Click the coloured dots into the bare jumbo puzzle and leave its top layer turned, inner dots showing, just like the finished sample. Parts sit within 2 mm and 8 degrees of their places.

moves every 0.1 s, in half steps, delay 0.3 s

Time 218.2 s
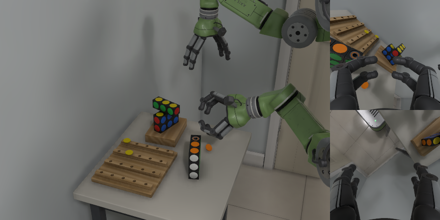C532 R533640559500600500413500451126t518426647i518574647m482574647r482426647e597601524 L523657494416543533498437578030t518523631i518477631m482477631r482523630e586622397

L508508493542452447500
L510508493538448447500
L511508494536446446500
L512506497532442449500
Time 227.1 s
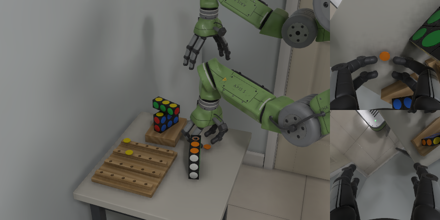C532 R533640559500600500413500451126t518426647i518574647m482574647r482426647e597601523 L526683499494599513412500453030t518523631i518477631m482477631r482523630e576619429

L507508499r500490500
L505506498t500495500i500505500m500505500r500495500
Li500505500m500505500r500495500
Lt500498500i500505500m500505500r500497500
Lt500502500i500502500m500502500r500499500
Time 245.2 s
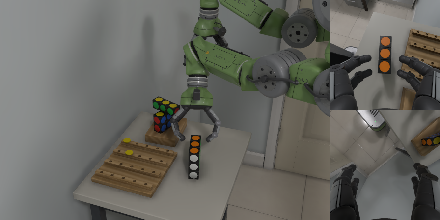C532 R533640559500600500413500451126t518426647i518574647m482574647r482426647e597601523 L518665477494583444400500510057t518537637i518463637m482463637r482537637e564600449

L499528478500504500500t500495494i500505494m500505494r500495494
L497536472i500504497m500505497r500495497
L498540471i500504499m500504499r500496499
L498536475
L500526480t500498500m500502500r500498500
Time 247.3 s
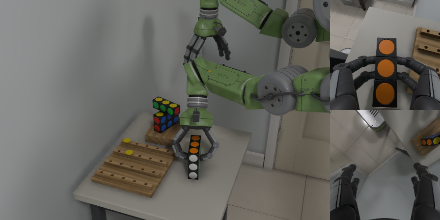C532 R533640559500600500413500451126t518426647i518574647m482574647r482426647e597601523 L517677469493583444401500512029t518524630i518479631m482479631r482522631e566608443

L485474484537506477500
L482488483546508473500
L479496479550508472500
L479498479550508472500
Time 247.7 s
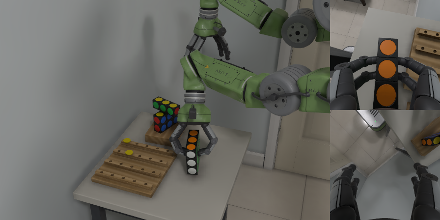C532 R533640559500600500413500451126t518426647i518574647m482574647r482426647e597601523 L516672468498588453401505514024t518522629i518482629m482480629r482520629e567606439

L483500479551510475500
L486498478552510478500
L492498474554510479500
L496498474555510481500
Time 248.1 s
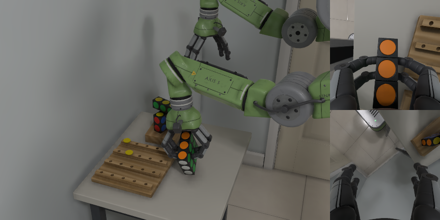C532 R533640559500600500413500451126t518426647i518574647m482574647r482426647e597601523 L512671465514598486404517524024t518522629i518481629m482480629r482520629e567607431

L502500472554508483500
L505500469556506484500
L507498470557506487500
L509500471556506488500
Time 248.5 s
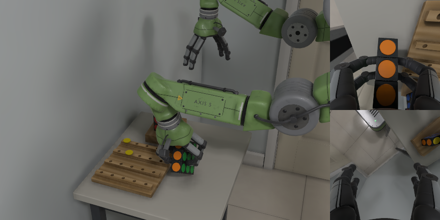C532 R533640559500600500413500451126t518426647i518574647m482574647r482426647e597601523 L511671462529593522410519538024t518522629i518481629m482480629r482520629e566608425

L508508473552504489500
L507516475545504492500
L506524483531502495500
L504528491517500497500
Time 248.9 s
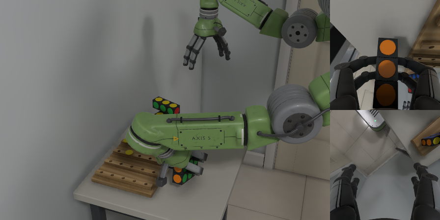C532 R533640559500600500413500451126t518426647i518574647m482574647r482426647e597601523 L512671457539574555413509548024t518522629i518481629m482480629r482520629e564609420

L503522497
L503514499
hold
hold
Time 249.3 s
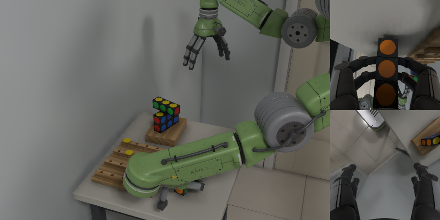C532 R532640559500600500413500451126t518426647i518574647m482574647r482426647e597601523 L513675453542556571414500551024t518522629i518481629m482480629r482520629e558612417

L502500501
hold
Lt500495498i500509496m500509496r500490496
L503500499502500501500t500498499i500503499m500503499r500496499
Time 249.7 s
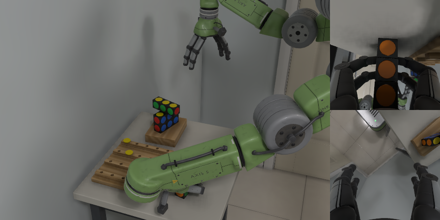C532 R533640559500600500413500451126t518426647i518574647m482574647r482426647e597601523 L513677453542556571414500551024t518522629i518481629m482480629r482520629e558613417

L503498499t500501500i500499500m500499500r500501500
Lt500501500m500499500
Lt500502500i500498500m500498500r500502500
L501496498t500502500i500498500m500498500r500502500
L497492492t500506501i500493500m500494500r500505500
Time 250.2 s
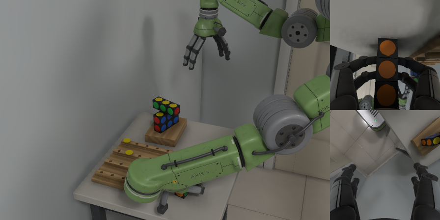C532 R533640559500600500413500451126t518426647i518574647m482574647r482426647e597601523 L513677453542556571414500551026t518523629i518481629m482480630r482521630e558613417

L491484481t500506501i500491501m500493501r500507500
L483476470m500494501
L477470463
L476468460m500498500
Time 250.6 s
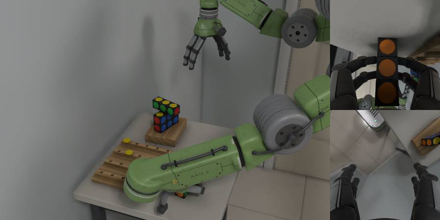C532 R533640559500600500413500451126t518426647i518574647m482574647r482426647e597601523 L513676453542556572414500551032t518526630i518477630m482477630r482524630e558612416

L483474470
L491484481
L497492492
hold
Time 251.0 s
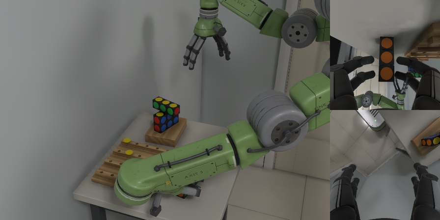C532 R533640559500600500413500451126t518426647i518574647m482574647r482426647e597601523 L509671445542556572414500551044t518530630i518470630m482471631r482530630e554608414

hold
hold
hold
hold
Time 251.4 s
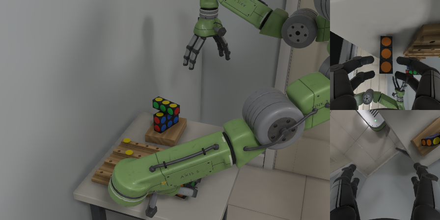C532 R533640559500600500413500451126t518426647i518574647m482574647r482426647e597601523 L507669443542556572414500551044t518530630i518470631m482470630r482530630e552606413

L502498501
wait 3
L502486501t500503502i500497502m500497502r500503502
L502470501
L501450507497502501500t500502501i500497501m500497501
L499436517491502505500
L492446541482502511500
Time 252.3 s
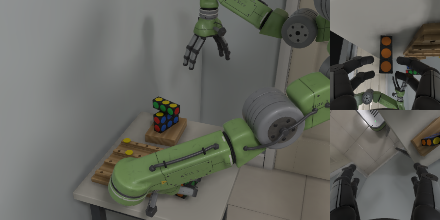C532 R533640559500600500413500451126t518426647i518574647m482574647r482426647e597601523 L507668443542556572414500551045t518531631i518470631m482470631r482531631e552606413

L489464563471500520500
L490484575462500524500
L493494572456500528500
L502498554453500529500
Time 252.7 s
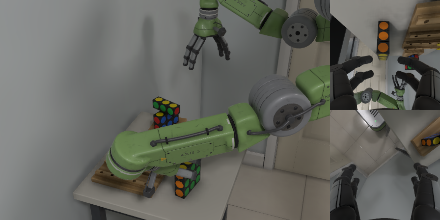C532 R533640559500600500413500451126t518426647i518574647m482574647r482426647e597601523 L506657447540563567414500551050t518533632i518467632m482467632r482533632e555600415

L511498529455502530500
L522498501455502530500
L532502479455502530500
L538510465459500527500
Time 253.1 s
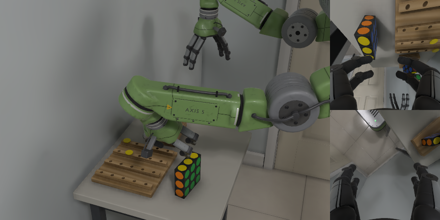C532 R533640559500600500413500451126t518426647i518574647m482574647r482426647e597601523 L504656460526586543414500552050t518533632i518467632m482467632r482533632e564603422

L536520459463500523500
L526528468473500516500
L514530480485500509500
L506524492
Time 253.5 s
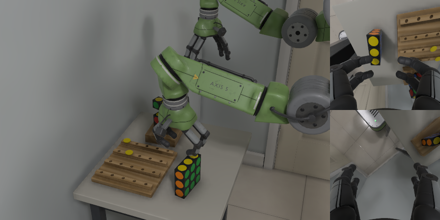C532 R533640559500600500413500451126t518426647i518574647m482574647r482426647e597601523 L509657457507599513415499552050t518533632i518467632m482467632r482533632e576606422

L503516497
hold
hold
hold
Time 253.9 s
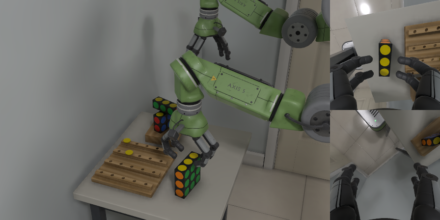C532 R533640559500600500413500451126t518426647i518574647m482574647r482426647e597601524 L512663452500600500415500552050t518533632i518467632m482467632r482533632e582609420

L499510497500502500500t500495499i500505499m500505499r500495499
L498522495500504500500t500497499r500496499
L500528496i500502499m500502499r500499499
L499524497t500497499i500504499m500504499r500496499
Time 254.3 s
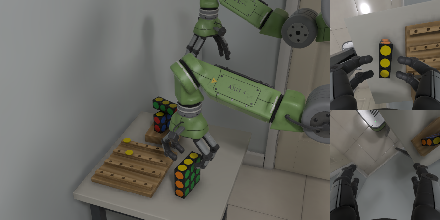C532 R533640559500600500413500451126t518426647i518574647m482574647r482426647e597601523 L512663452500600500415500552050t518533632i518467632m482467632r482533632e582609420

L501514498t500498499i500501499m500501499r500498499
Lt500499500m500501500
L503500499
hold
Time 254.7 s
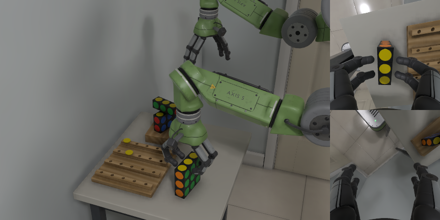C532 R533640559500600500413500451126t518426647i518574647m482574647r482426647e597601523 L512668452500600500416500554042t518529631i518471631m482471631r482530631e582611420

Lt500498500i500503500m500503500r500497500
Lt500492500i500508500m500508500r500495500
L503500499t500490500i500510500m500505500
Lt500497500i500505500m500505500r500495500
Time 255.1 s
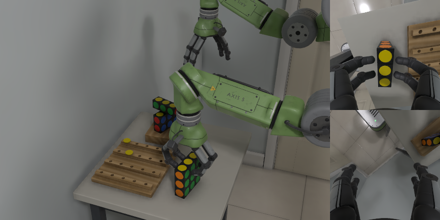C532 R533640559500600500413500451126t518426647i518574647m482574647r482426647e597601523 L512669452500600500416500554040t518528631i518472630m482472631r482528630e582611420

Lt500505500i500501500m500505500r500495500
Li500499500r500495500
L501502498t500497498i500508497m500507497r500493497
L500510500t500490495i500516492m500514492r500486492
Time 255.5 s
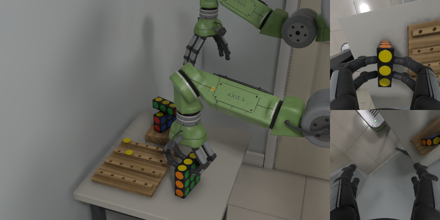C532 R533640559500600500413500451126t518426647i518574647m482574647r482426647e597601523 L512669452500600500416500554027t518522631i518479631m482478631r482522630e582611420

L501516498500498500500t500486493i500521488m500520488r500480488
L503516499500494500500t500489495i500518490m500519490r500481490
L503516499500484500500i500518491
L503516499500466500500r500481491
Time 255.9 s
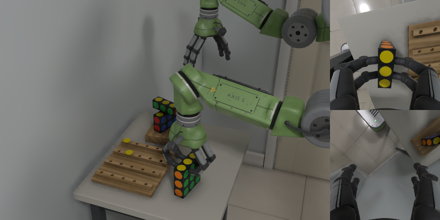C532 R533640559500600500413500451126t518426647i518574647m482574647r482426647e597601523 L512670452500600500416500554024t518522629i518481629m482480629r482521629e582612420

L503516499501450498500m500518491
L503516499499438497500
L503516499499432497500
L503516499498428499500
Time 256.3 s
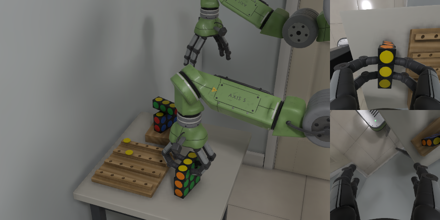C532 R533640559500600500413500451126t518426647i518574647m482574647r482426647e597601524 L512670452499600500408499539024t518522629i518481629m482480629r482521629e582611420

L503516499500428500500
L503516497501430498500e503502499
L503516497501430498500
L503516497499428497500
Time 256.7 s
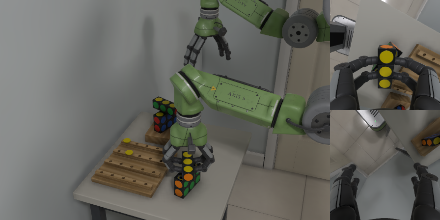C532 R533640559500600500413500451126t518426647i518574647m482574647r482426647e597601524 L512670452499600500400499491024t518521629i518481629m482480629r482521629e582610420

L503516497499430497500
L503516497498436499500
L503516497498444499500
L505516498501456498500
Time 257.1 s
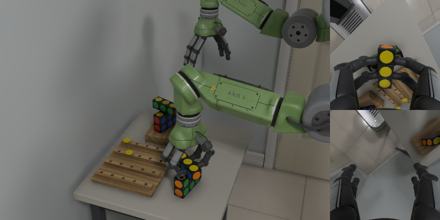C532 R533640559500600500413500451126t518426647i518574647m482574647r482426647e597601524 L512670452500600500417500444024t518522629i518481628m482480629r482521629e582608420

L505516498501468498500
L505516498501482498500
L505516498499492497500
hold
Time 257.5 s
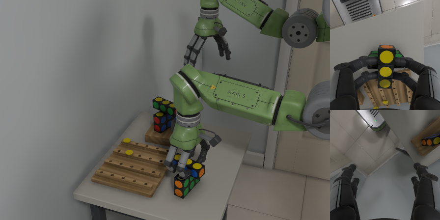C532 R533640559500600500413500451126t518426647i518574647m482574647r482426647e597601524 L511670452499600500442500419024t518522629i518481628m482481629r482521629e582607420

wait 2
L505508498t500495498i500510496m500510496r500490496
L505500498t500501500i500501500m500501500r500499500
Li500499500m500499500r500501500
L503498497t500502500i500498500m500498500r500501500
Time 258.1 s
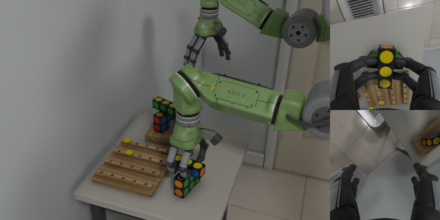C532 R533640559500600500413500451126t518426647i518574647m482574647r482426647e597601524 L511670452500600500447500415024t518522629i518481628m482481629r482521629e582606420

L503490497t500502500i500498500m500498500r500501500
L503478499t500503500i500498500m500498500r500502500
L500468500t500505501i500493501m500493501r500506501
L503468499i500493501r500506501
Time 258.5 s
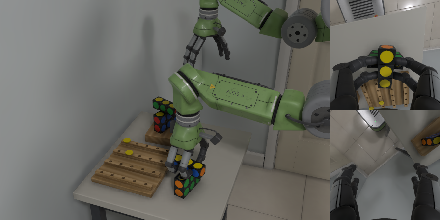C532 R532640559500600500413500451126t518426647i518574647m482574647r482426647e597601524 L512670452501600500447500415028t518524629i518480629m482479629r482522629e582606420

L502478501i500494501
Le500522500
L501498498
hold
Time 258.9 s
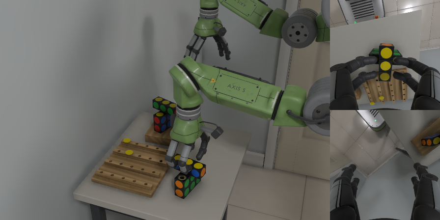C532 R533640559500600500413500451126t518426647i518574647m482574647r482426647e597601523 L512665452500600500447500415038t518528630i518474630m482474630r482527630e582604420

hold
L500496500t500495500i500502500m500502500r500498500
L496490505501498503500t500494500i500504500m500505500r500496500
L479488517i500504500
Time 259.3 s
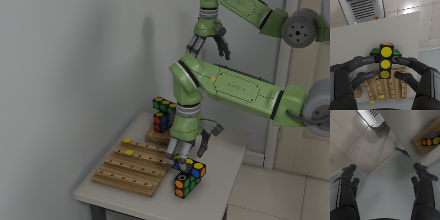C532 R533640559500600500413500451126t518426647i518574647m482574647r482426647e597601524 L512663452500600500447500415042t518529630i518472630m482472630r482529630e582605420

L461490528501496503500i500504501r500496501
L441494541502494505500i500504499m500504499r500496499
L428498551504492506500t500501500i500501500m500501500r500499500
L421498556504492506500t501500500i500504499m500503499r500496499
